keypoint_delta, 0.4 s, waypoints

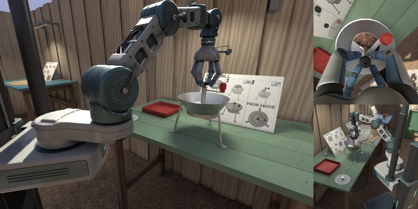R 221 116 739, -1 100 0, -68 0 -73, 40, tips 0 -29 157, 30 0 157, 0 30 157, -30 0 157. Base. Camera 373, 0 29 96, 100 1 0

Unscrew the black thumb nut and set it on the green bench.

R498501502521500461483501540t500501500i500500500m500499500r500500500 B500500500
